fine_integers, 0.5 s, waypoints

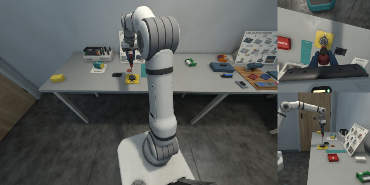R 621 -7 203, 2 0 -100, 1 100 0, 31. Base. Camera -3 127 567, 62 -19 -76, -30 -95 0
62085,-744,20328,231,31188,-57,3123,0,0,0

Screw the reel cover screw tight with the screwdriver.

62173,-828,19898,17672,25792,210,15,19,0,0
